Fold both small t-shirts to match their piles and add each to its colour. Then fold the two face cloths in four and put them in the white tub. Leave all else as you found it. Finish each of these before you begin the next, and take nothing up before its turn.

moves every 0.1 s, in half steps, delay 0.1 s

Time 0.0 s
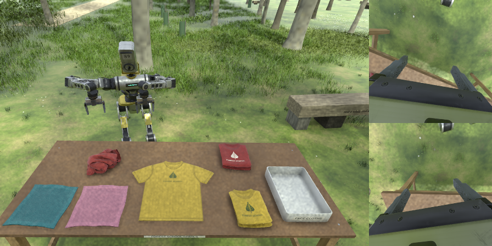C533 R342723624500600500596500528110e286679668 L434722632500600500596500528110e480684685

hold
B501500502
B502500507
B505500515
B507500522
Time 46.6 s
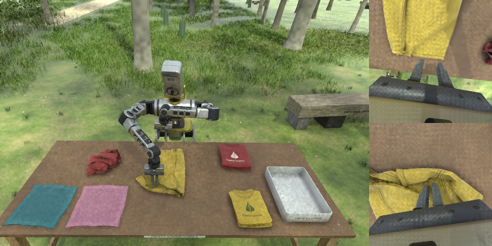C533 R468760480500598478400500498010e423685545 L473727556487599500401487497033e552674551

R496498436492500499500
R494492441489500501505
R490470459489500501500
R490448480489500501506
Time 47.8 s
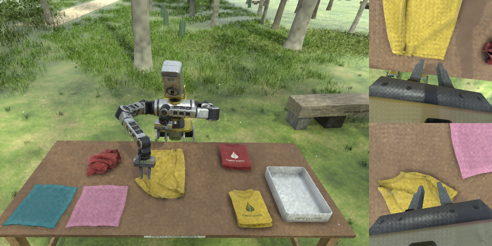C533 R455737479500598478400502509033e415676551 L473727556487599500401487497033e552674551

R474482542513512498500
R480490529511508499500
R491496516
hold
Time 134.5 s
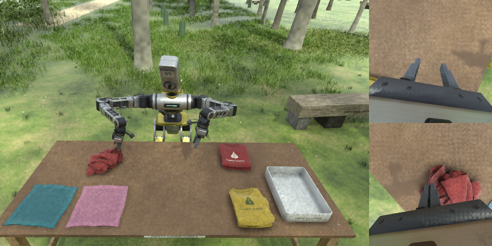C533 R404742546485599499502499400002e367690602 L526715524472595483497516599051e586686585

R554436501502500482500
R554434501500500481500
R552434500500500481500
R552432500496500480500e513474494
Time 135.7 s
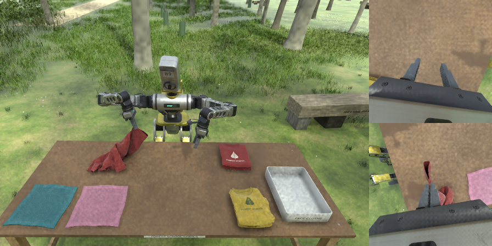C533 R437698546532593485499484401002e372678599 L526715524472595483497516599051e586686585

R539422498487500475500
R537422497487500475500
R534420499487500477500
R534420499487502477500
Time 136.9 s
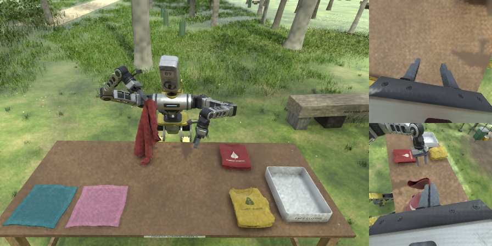C533 R457643545572556460482458411002e380666598 L526715524472595483497516599051e586686585

R518414497485502480500
R518414497485502480500
R518414497485502480500
R515414499485502482500e526470504
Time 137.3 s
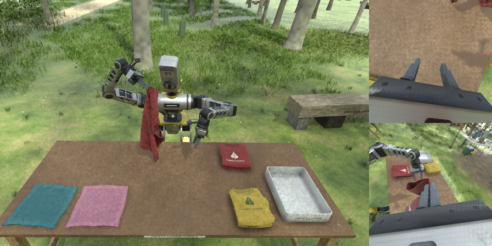C533 R461625544579541454475452416002e385661597 L526715524472595483497516599051e586686585

R511416497487502483500e527470507
R509432497488502486500
R507454498490502491500
R503476499
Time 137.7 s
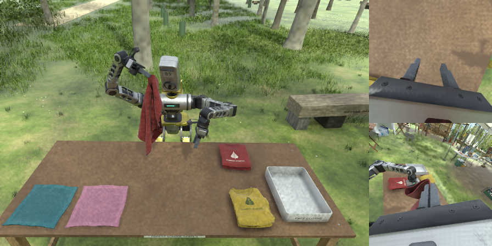C533 R463612543582530450470448420002e390656597 L526715524472594483497516599051e586686585

hold
hold
hold
hold
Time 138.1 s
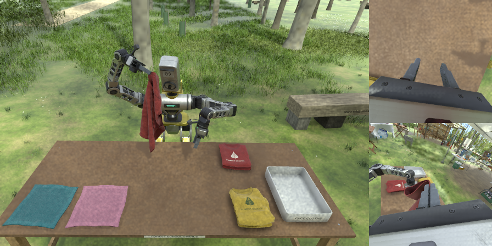C533 R463610543582528450469448421002e390655598 L526715524472594483497516599051e586686585

hold
hold
hold
hold
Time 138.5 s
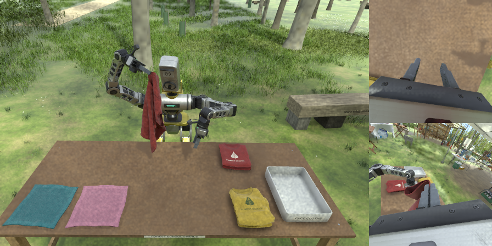C533 R463610543582528450469448421002e390655598 L526715524472594483497516599051e586686585

hold
hold
hold
hold
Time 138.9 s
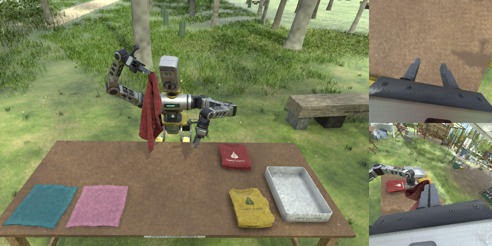C533 R463610543582528450469448421002e390655598 L526715524472594483497516599051e586686585

hold
hold
hold
hold
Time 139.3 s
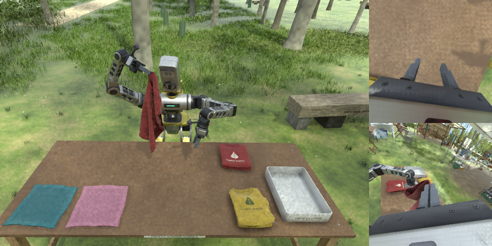C533 R463610543582528450469448421002e390655598 L526715524472594483497516599051e586686585

hold
hold
hold
hold
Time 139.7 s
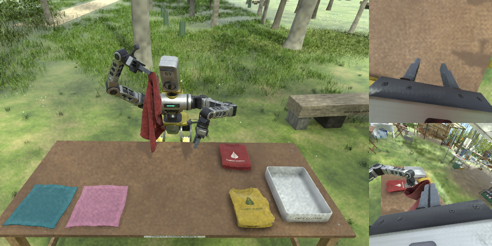C533 R463610543582528450469448421002e390655598 L526715524472594483497516599051e586686585

hold
hold
hold
hold
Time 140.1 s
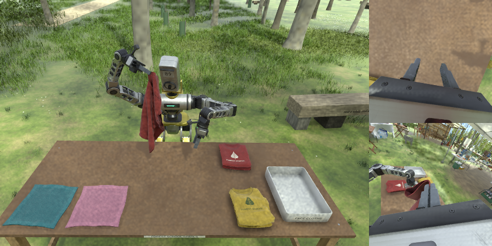C533 R463610543582528450469448421002e390655598 L526715524472594483497516599051e586686585

hold
R484502497507504498500 L512498502501500503500
R468504494515510499500 L528496503501500504500
R451506490521516501500 L545494504501500509500
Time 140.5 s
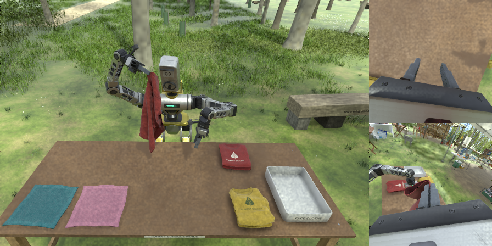C533 R460610543580530449466452419002e390655598 L529715524470594484497516599051e588687587

R443508488525522500500 L553492505503500511500
R437510486530524499500 L555490505503500511500
R435512485530526499500 L555490505501502509500
R439514486528526499500 L553492505501502509500
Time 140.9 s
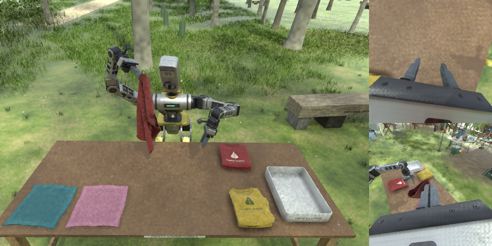C533 R446613540570542443450471418002e390653601 L542713525462591485497514599051e594689592

R439514486526528498500 L553492505503500509500
R439516486524528497500 L551492506503500509500
R441516489522528497500 L549492505501500509500
R443518488523530495500 L547494505501500509500
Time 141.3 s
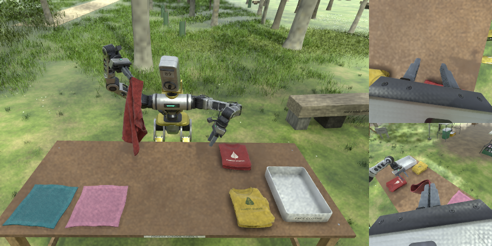C533 R434616537560550438436485425002e389652604 L551711526457589487496513599051e598691596

R443518488523530495500 L547494503501500509500
R445520488520532496500 L545494504504502508500
R445522488518532495500 L543492504502500507500
R445522488519532494500 L540492505502500507500
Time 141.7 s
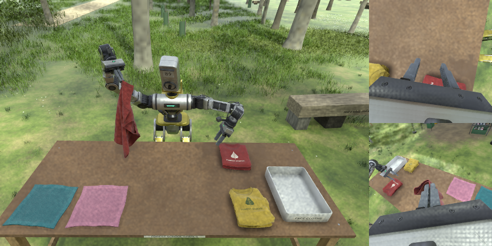C533 R422620535548558434420498440002e388651605 L561710527451587488495511599051e600692598

R445524488517532493500 L542492506501500509500
R449526488515534492500 L541494503502500507500
R449530488515534492500 L539496502502500507500
R449532488513534492500e480508515 L537494504502502507500
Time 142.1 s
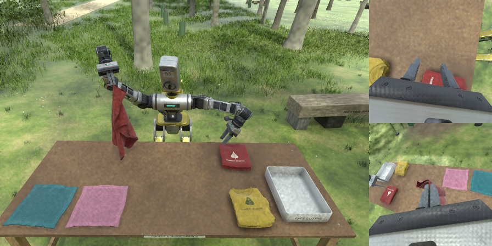C533 R410627532533564431407511465002e385653607 L571708528446583490495509599051e601692599

R453530489511534493500 L537494504502500507500
R462524494508528494500 L527494502501500504500
R474518496506518496500 L518498502
R486510498
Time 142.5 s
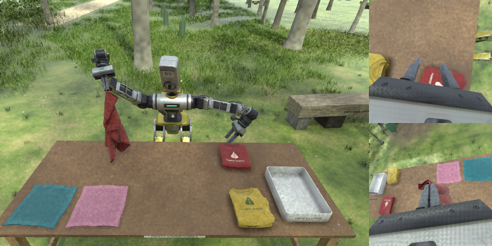C533 R402631531524567429403516482002e382655609 L576707528443582490495508600051e601692599

R496502499500504500500 L504500501500500500500
hold
R502498501500500500500 L500500500
hold
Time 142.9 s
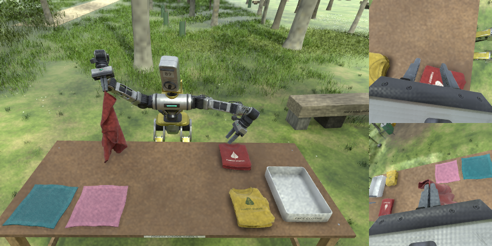C533 R402631531523567429403516483002e381655609 L576707528443582490495508600051e601692599

R500500500
hold
hold
R496500499502508494500
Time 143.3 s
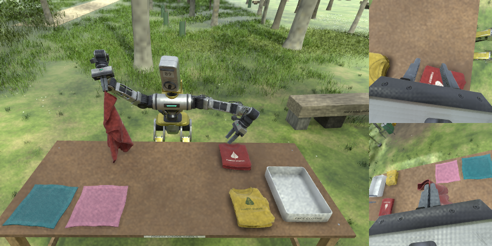C533 R402631531523567429403516483002e381655609 L576707528443582490495508600051e601692599

R492500499506516489500
R487500500508522484500
R485500499509526480500
R485500499507530477500
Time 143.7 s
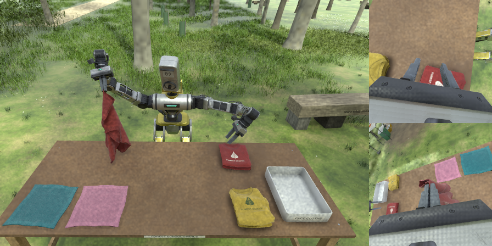C533 R400632531520568429404529501002e382654609 L576707528443582490495508600051e601692599

R487500500507530477500
R487500500507530477500
R490500499507530477500
R492502498508528475500
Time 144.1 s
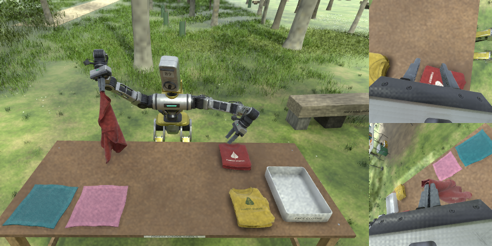C533 R397632530516568429412543521002e382654610 L576707528443582490495508600051e601692599

R494502498508528475500
R494504498506528475500
R497504497506528475500
R497506497507528473500
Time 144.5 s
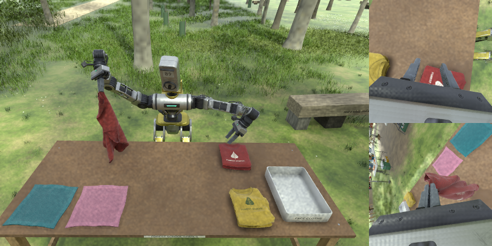C533 R396633530515569429427556540002e382654610 L576707528443582490495508600051e601692599

R503510497509526473500
R520526496510524476500
R540544494514520477500
R557558493514514482500
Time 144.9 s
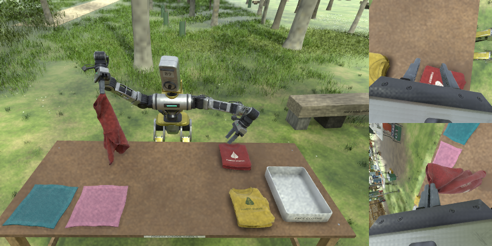C533 R400638529515571432447564555002e381656609 L576707528443582490495508600051e601692599

R567566495513508485500e487516496
R571568494514504490500e491514495
R571566494513500494500
R572566492514498496500
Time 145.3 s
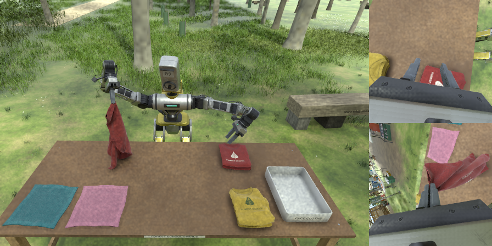C533 R415652527518576438454562563002e379659608 L576707528443582490495508600051e601692599

R575564491514498496500
R575562491514496496500
R575562491514496496500
R575562491514498496500
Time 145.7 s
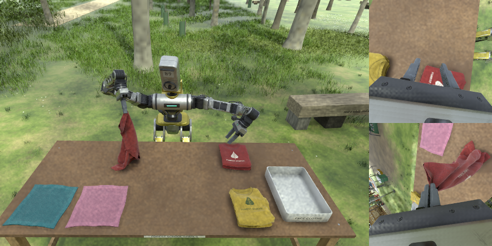C533 R433667525522582448454556569002e381660602 L576707528443582490495508600051e601692599

R568558491511498497500
R544536493507498498500
hold
hold
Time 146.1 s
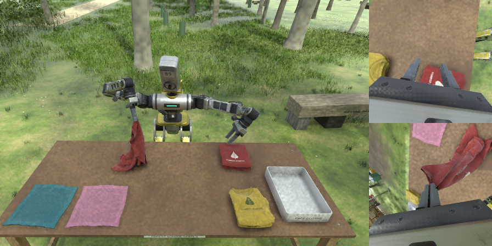C533 R440674524523584452454553571002e384661598 L576707528443582490495508600051e601692599

hold
hold
R500500500
hold
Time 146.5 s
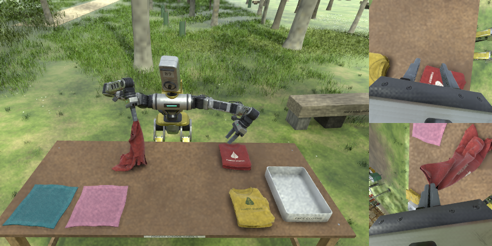C533 R440674524523584451454553571002e384661598 L576707528443582490495508600051e601692599

R515514499503500499500
R544540493509500499500e520496483
R566560490513498500500
R575564491511498499500
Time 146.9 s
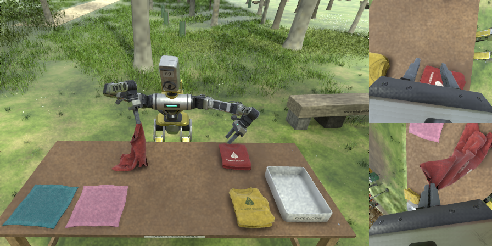C533 R450683522524587457454549574002e388660594 L576707528443582490495508600051e601692599

R572566492511498497500
R570566491511496497500
R571566490511496499500
R571566490511496499500
